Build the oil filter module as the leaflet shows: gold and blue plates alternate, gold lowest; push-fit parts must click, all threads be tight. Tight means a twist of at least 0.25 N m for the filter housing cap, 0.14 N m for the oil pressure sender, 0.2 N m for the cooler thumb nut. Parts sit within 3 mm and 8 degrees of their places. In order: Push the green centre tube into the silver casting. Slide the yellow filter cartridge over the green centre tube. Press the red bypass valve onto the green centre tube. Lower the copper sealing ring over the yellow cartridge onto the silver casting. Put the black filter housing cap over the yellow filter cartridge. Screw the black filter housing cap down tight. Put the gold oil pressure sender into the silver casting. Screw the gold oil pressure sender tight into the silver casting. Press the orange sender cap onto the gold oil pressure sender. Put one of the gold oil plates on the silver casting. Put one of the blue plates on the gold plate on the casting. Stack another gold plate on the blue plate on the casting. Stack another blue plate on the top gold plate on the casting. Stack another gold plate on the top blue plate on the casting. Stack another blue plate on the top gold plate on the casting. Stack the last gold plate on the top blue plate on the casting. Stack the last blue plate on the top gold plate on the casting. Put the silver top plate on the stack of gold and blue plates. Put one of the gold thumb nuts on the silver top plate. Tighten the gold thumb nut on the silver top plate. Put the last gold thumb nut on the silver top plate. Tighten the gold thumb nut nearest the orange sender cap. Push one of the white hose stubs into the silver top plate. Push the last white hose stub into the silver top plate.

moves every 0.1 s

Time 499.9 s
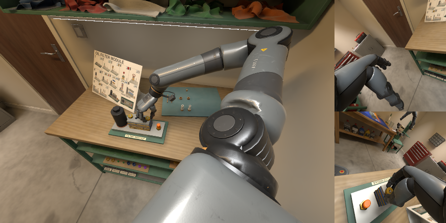C548 R477626354500600500409500458018t517529624i525563624m506564625r487541566e569534339 L365592263501600500574499433096t517513622i529394623m506393625r482393621e404595175 E452548

R500501500500524500500t503524491i499491496m500487494
R500500499500528500500t502520493i499492497m500489495r500500497
R500500499500528500500t503522492i499490497m500488495r500500497
R499500500500526500500t503526490i499487496m500485494r500500497
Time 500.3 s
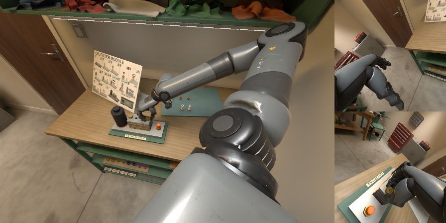C548 R477626354501600500400501497015t517531623i525563624m506563624r487541562e573532335 L365592263501600500574499433096t517513622i529394623m506393625r482393621e404595175 E452548

R499499500500524500500t504529488i499486495m500484493r500500497
R499499499500524501500t504528489i499487496m500485494r500500497
R499499499501524501500t503526490i499488496m500486494
R499500499500527500500t503524491i499490497m500487495r500501498
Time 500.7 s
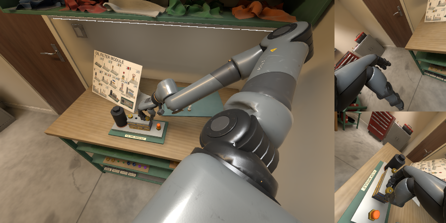C548 R477626353501600500405501533015t516531623i525562624m506563624r487541559e576531333 L365592263501600500574499433096t517513622i529394623m506393625r482393621e404595175 E452548

R498500500500533500500t503522492i499491497m500488495r500501498
R498499500500538501500t503519494i499492498m500490496
R498499500501545501500t503518494i499493498r500501499e489514512
R497500501500551500500t503517495
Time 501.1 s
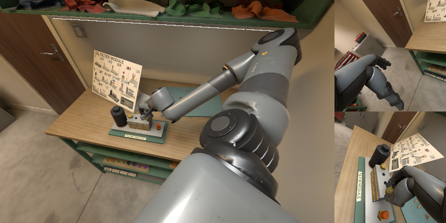C548 R476625354499600500441500581016t516531623i525562624m506563625r487542557e573535336 L365592263501600500574499433096t517513622i529394623m506393625r482393621e404595175 E452548

R497499501500554499500t503516495m500490496
R498499501500555499500i500494498m500491496
R498500501500555499500e456529523
R498499502500555499500
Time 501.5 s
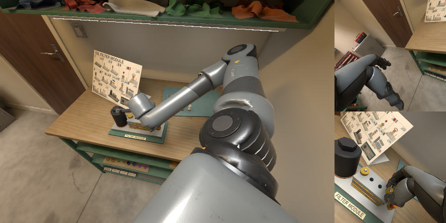C548 R476626354499600499519501598016t516530623i525562624m506563624r486542557e559548345 L365592263501600500574499433096t517513622i529394623m506393625r482393621e404595175 E452548

R499499502500556498500t504518494
R499499502500555498500e459522509
R498499501500539498500t504520494i499493498m500490496
R498499501500517499500t503520493i499492498m500489496
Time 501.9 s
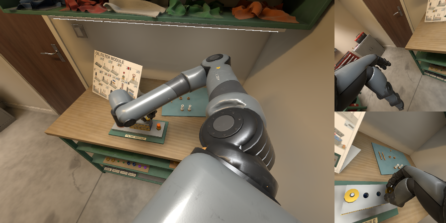C548 R476626354500600500575500566016t517531623i525562624m506564624r486542557e544556349 L365592263501600500574499433096t517513622i529394623m506393625r482393621e405595175 E452548

hold
hold
R499499501500498499500t503517495i499493498m500490496
R499499501500497499500t501508498i500497499m500495498
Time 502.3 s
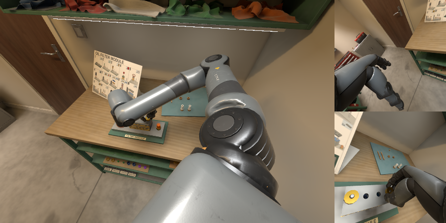C548 R476626354500600501575500566016t516531623i525562624m506563625r486542557e543557350 L365592263501600500574499433096t517513622i529394623m506393625r482393621e404595175 E452548

R499499501500496500500t500499500i500501500m500501500
R499499501499493500500t500499500
R499500501499475500500t500499500i500502500m500501500
R499500500500456500500t500499500i500502500m500502500
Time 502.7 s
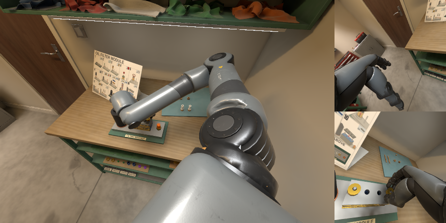C548 R476626355499600500555500584020t516528623i525564624m506566625r486542557e546555349 L365592263501600500574499433096t517513622i529394623m506393625r482393621e405595175 E452548

R500500497500447500500t500497500i500504500m500503500
R502500497500445500500t500496500e543472486
R503500498500444500500t500497500 L501499501
R502500498500444500500r500499503
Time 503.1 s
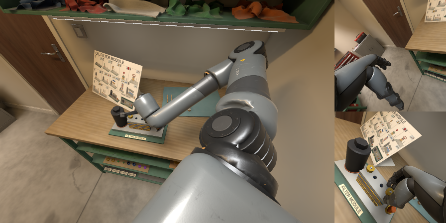C548 R476626354500600500476500597027t516525623i525568624m506569625r486542557e563545343 L365592263501600500574499433096t517513622i529394623m506393625r482393621e404595175 E452548

R502500499500444500500i500501500r500498506
R502500499500445500500m500500499r500498506
R501499499499453501500r500499506 L500500499
R501500500499461501500t501500500r500500504
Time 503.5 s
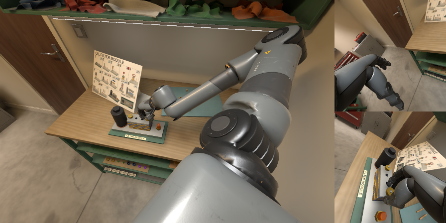C548 R476626353500600500417500555027t516525623i525568624m506569624r487540564e574534335 L365592263501600500574499433096t517513622i529394623m506393625r482393621e404595175 E452548

R501500501499465500500r500500503
R501499502500469500500
R501499502500474501500
R501500501500476500500
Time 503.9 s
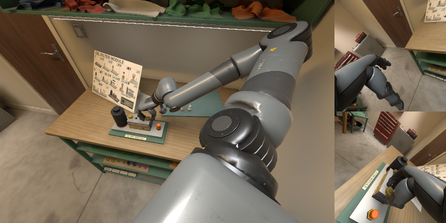C548 R477626354500600500401500515028t517525623i525569624m506569624r487540566e575531333 L365592263501600500574499433096t517513622i529394623m506393625r482393621e404595175 E452548

R501500500500476500500
R501500500500475500500
R500500499500473500500
R500499499499471499500
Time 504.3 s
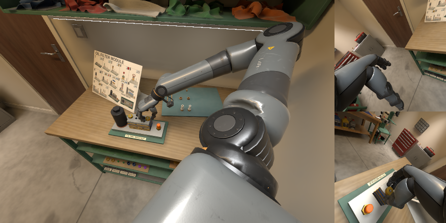C548 R477626354500600501403500477028t517525623i525569624m506569624r487540566e572532336 L365592263501600500574499433096t517513622i529394623m506393625r482393621e404595175 E452548

R500499499499469499500
R500499500499475500500
R500500500
R501501500500497499500
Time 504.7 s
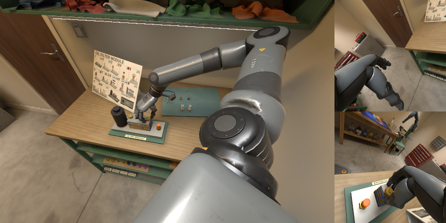C548 R477626354500600500413500451028t517525623i525569624m506569624r487540566e568535339 L365592263501600500574499433096t517513622i529394623m506393625r482393621e405595175 E452548

R501500499
R501500499500500500500
hold
R500500500
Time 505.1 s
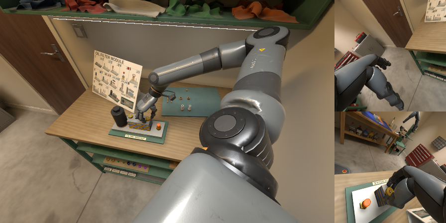C548 R477626354500600500413500451028t517525623i525569624m506569624r487540566e568535339 L365592263501600500574499433096t517513622i529394623m506393625r482393621e404595175 E452548

R500500500500501500500t500505500i500496500m500496500
R500500500500502500500
R500500500500503500500i500496500m500496500
R500500500500503500500t500499500i500496500m500496500
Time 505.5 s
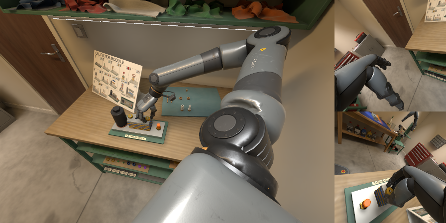C548 R477626354500600500411500454021t517527624i525564624m506565624r487540566e568534339 L365592263501600500574499433096t517513622i529394623m506393625r482393621e404595175 E452548

R500500500500509500500t501510497i500496499m500496498r500500499
R500500500500519500500t503526491i499490496m500490495r500500497
R500500500500525500500t505538483i499484493m500484492
R500500500500527500500t504535484i499484494m500485493r500500497
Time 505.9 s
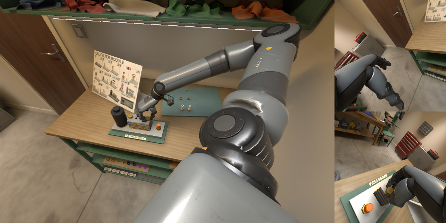C548 R477626354500600500402500480015t517531623i525562623m506563623r487540564e571532337 L365592263501600500574499433096t517513622i529394623m506393625r482393621e404595175 E452548

R499499500501527500500t504532486i499485495r500500497
R499499501501525500500t503524491i499489497m500488495r500500497
R498499501500524500500t503524491r500500497
R498499501500524501500t502522492i499490497m500489496r500500497 L500500500
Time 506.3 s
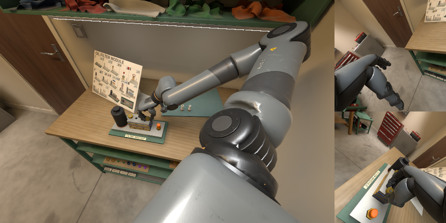C548 R477626354501600500402501518015t517531623i525562624m506563624r487540560e575531334 L365592263501600500574499433096t517513622i529394623m506393625r482393621e404595175 E452548

R499499500500524501500t502520493i499492497m500490496
R499500500500529500500t502521493i499491497r500501498
R498500501500535500500m500489496
R498499501501540501500
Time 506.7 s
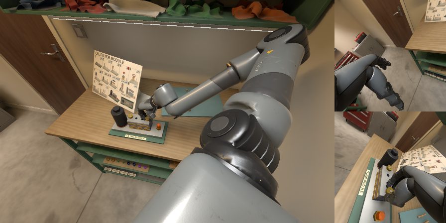C548 R476626353501600500420501560016t516531623i525562624m506564624r487541558e575533334 L365592263501600500574499433096t517513622i529394623m506393625r482393621e404595175 E452548

R498499501501546501500t503521493i499492497m500490496r500501499e486516514
R498500502500552500500
R498500502500555500500t503520494i499493498r500501499
R499499502500555499500e459528524
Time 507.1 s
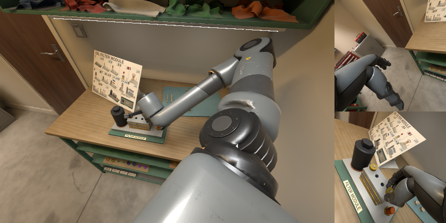C548 R476626354499600500485500599016t516530623i525562624m506564624r487542557e566542342 L365592263501600500574499433096t517513622i529394623m506393625r482393621e404595175 E452548

R499499502500555499500
R499500502500555499500
R500500502500555499500t503519494i500494498m500491497r500501500e457520512
R500499501500551499500t503518494m500492497
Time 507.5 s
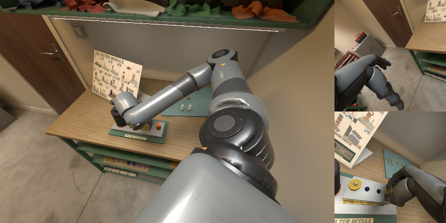C548 R476626354499600501562500579016t516530623i525562624m506564624r486543556e548552349 L365592263501600500574499433096t517513622i529394623m506393625r482393621e404595175 E452548

R499499501499532498500t503517494i500495498
R499499500499512499500t503516495
Rm500491496
Rt504518494i499493498m500490496
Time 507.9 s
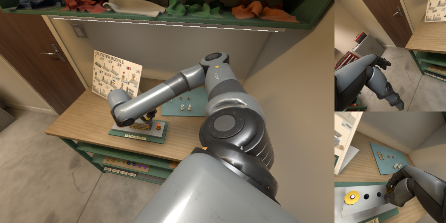C548 R476626354500600501576500565016t517531623i525562624m506564624r486543556e542555350 L365592263501600500574499433096t517513622i529394623m506393625r482393621e404595175 E452548

Rt503516495i500494498m500491496
Rt502513496i500495499m500492497
R500499500500499500500t501507498i500498499m500496498
R500499500500498500500t500501500i500499500m500499500
R500499500500497500500t500499500i500501500m500501500
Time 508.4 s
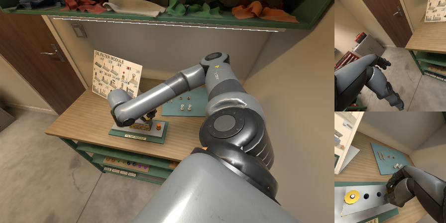C548 R476626354500600500575500567018t517530623i525563624m506565624r486543556e543555350 L365592263501600500574499433096t517513622i529394623m506393625r482393621e404595175 E452548

R499500500500497500500t500499500i500502500m500502500
R499500499500485500500t500499500i500502500m500502500
R500500499499465500500t500498500i500503500m500503500
R501500498500450500500t500497500m500502500
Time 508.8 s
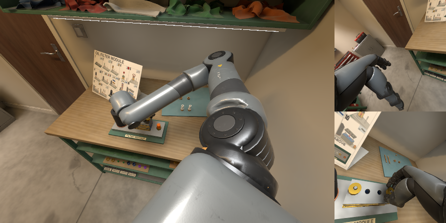C548 R476626354500600500555500584022t516528624i525565624m506568625r486543556e547553349 L365592263501600500574499433096t517513622i529394623m506393625r482393621e405595175 E452548

R502500498500445500500i500501500
R502500498500445500500t500498500i500501500r500499502
R501500498500445501500i500502500r500499505
R501501498499444501500r500499505
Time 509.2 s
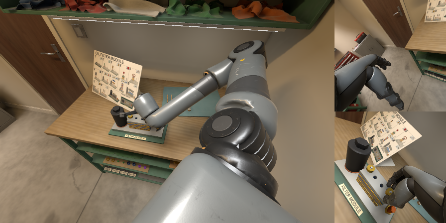C548 R475626354501600500476500597026t516525623i525567624m506569625r487542559e565543342 L365592263501600500574499433096t517513622i529394623m506393625r482393621e404595175 E452548

R502501499499444501500r500499505
R502500499500449501500r500499505
R502499500500458501500r500499504
R502500500499463500500r500499503
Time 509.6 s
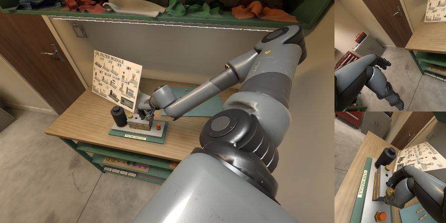C548 R476626353501600501417500555027t516525623i525568624m506569625r487541565e575533334 L365592263501600500574499433096t517513622i529394623m506393625r482393621e404595175 E452548

R501500501499467500500
R501500501499472501500
R501500502500476501500
R501500501500477500500
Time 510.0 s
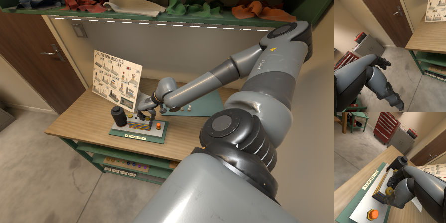C548 R477626354500600500401500515027t516525623i525568624m506569625r487540566e575531333 L365592263501600500574499433096t517513622i529394623m506393625r482393621e404595175 E452548

R501500500500476500500
R501500499500474500500
R501500499500471499500
R500499499499469499500
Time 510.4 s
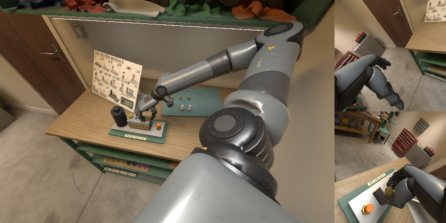C548 R477626354500600501403500477027t516525623i525568624m506569625r487540566e572532336 L365592263501600500574499433096t517513622i529394623m506393625r482393621e404595175 E452548

R500499499499471500500e483505512
R500500499499482500500
hold
R501500500500499499500
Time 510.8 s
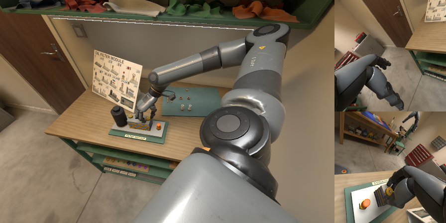C548 R477626354500600500413500451027t516525623i525568624m506569625r487540566e567533339 L365592263501600500574499433096t517513622i529394623m506393625r482393621e405595175 E452548

hold
Rt500503500i500499500m500497500
R500500500500501500500t500505500i500497500m500495500
R500500499500502500500m500495500
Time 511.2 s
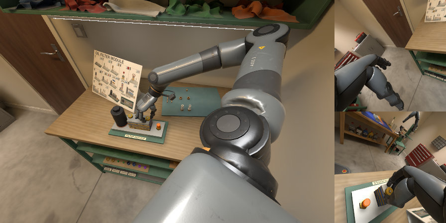C548 R477625354500600500413500451023t516527624i525567624m506566625r487540566e567533339 L365592263501600500574499433096t517513622i529394623m506393625r482393621e404595175 E452548

R500500499500503500500t500499500i500497500m500495500
R500500499500505500500i500497501m500499500
R501501500500514500500t501500500i500497501
R501501500500523500500t501507498i500499499m500496498
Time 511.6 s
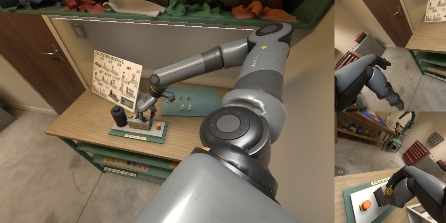C548 R477626354500600500408500461021t516526624i525564625m506564625r487540566e569532338 L365592263501600500574499433096t517513622i529394623m506393625r482393621e404595175 E452548

R501500500500527500500t502518495i500494497m500490496r500500498
R500500500500527500500t503527490i499489495m500486494r500500497
R499499500500526500500t504531488i499486495m500483493
R499499500501525500500t504531487i499485495m500483492r500500497
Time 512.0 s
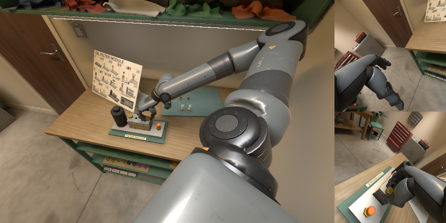C548 R477626354501600500400501500015t517531623i525563624m506563624r487540564e573531334 L365592263501600500574499433096t517513622i529394623m506393625r482393621e404595175 E452548

R499499499501524501500i499486495r500500497
R499499499500523501500t503528489i499487496m500485493r500500497
R499499499500526501500t503524491i499490496m500487494r500500497
R498499499500532500500t503521492i499491497m500488495
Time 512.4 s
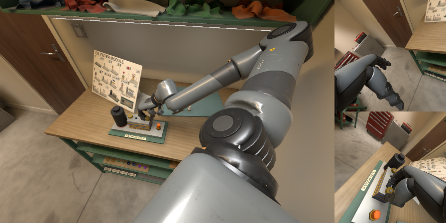C548 R477626353501600500407501535015t516531623i525562624m506563624r487540560e575531333 L365592263501600500574499433096t517513622i529394623m506393625r482393621e404595175 E452548

R498499500500537501500t503519493i499492497m500489495r500501497
R498499500500543501500t502518494i499493498
R498499500500550500500
R497499501500554500500r500501499
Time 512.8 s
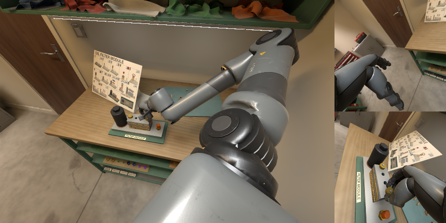C548 R476626354500600499446500584016t516531623i525563624m506563624r487541557e571537338 L365592263501600500574499433096t517513622i529394623m506393625r482393621e404595175 E452548

R498499501501555499500e461527526
R498499501501556499500
R498499501500556499500
R499499501500555499500t503520493r500501500
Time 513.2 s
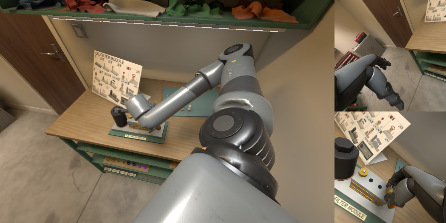C548 R476626354499600500526500597016t516530623i525562624m506563624r487542557e554549347 L365592263501600500574499433096t517513622i529394623m506393625r482393621e404595175 E452548

R499499502500555498500e458519510
R499499501500543498500
R499498501500521499500t504521493i499492497m500488495
Rt504521493
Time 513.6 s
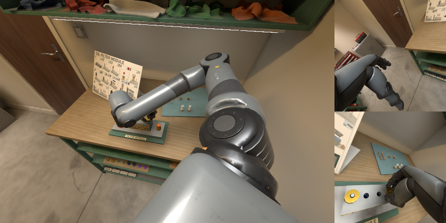C548 R476627354500600501575500566016t516531623i525562624m506563624r486543557e543555350 L365593263501600500574499433096t517513622i529394623m506393625r482393621e405595175 E452548

hold
hold
hold
R499498500499499499500t502511497i500496499m500493498
R499499501499497499500t500499500i500499500m500499500
